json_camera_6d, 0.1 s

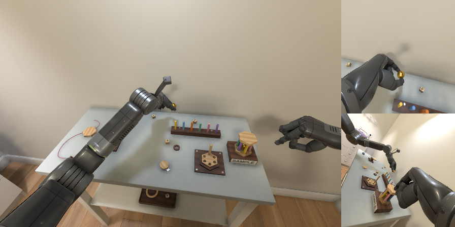R 329 86 465, -50 40 77, -68 -73 -6, 0, tips 21 44 80, 17 46 124, 6 44 74, -9 33 67, -22 38 60. L 7 -34 703, 64 40 66, 37 59 -72, 11, tips 15 -29 124, 15 -65 126, 6 -43 69, -10 -41 61, -21 -40 56. Base. Head 8 31. Camera 526, -2 -77 -64
{"right": {"position": [0.329, 0.086, 0.465], "rotation": [-0.539, 0.558, -0.631, -0.680, -0.730, -0.064], "gripper": 0.000, "thumb": [0.021, 0.044, 0.080], "index": [0.017, 0.046, 0.124], "middle": [0.006, 0.044, 0.074], "ring": [-0.009, 0.033, 0.067], "little": [-0.022, 0.038, 0.060]}, "left": {"position": [0.007, -0.034, 0.703], "rotation": [0.680, -0.696, -0.230, 0.365, 0.594, -0.717], "gripper": 0.011, "thumb": [0.015, -0.029, 0.124], "index": [0.015, -0.065, 0.126], "middle": [0.006, -0.043, 0.069], "ring": [-0.010, -0.041, 0.061], "little": [-0.021, -0.040, 0.056]}, "base": [0.000, 0.000, 0.000], "head": [0.138, 0.550]}

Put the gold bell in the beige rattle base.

{"right": {"position": [0.317, 0.086, 0.467], "rotation": [-0.540, 0.551, -0.637, -0.680, -0.731, -0.057], "gripper": 0.000, "thumb": [0.021, 0.044, 0.081], "index": [0.018, 0.047, 0.124], "middle": [0.006, 0.044, 0.075], "ring": [-0.010, 0.033, 0.067], "little": [-0.022, 0.038, 0.060]}, "left": {"position": [0.021, -0.037, 0.663], "rotation": [0.681, -0.701, -0.210, 0.381, 0.585, -0.716], "gripper": 0.000, "thumb": [0.015, -0.034, 0.124], "index": [0.015, -0.061, 0.125], "middle": [0.006, -0.043, 0.069], "ring": [-0.010, -0.041, 0.061], "little": [-0.021, -0.039, 0.056]}, "base": [0.000, 0.000, 0.000], "head": [0.138, 0.549]}
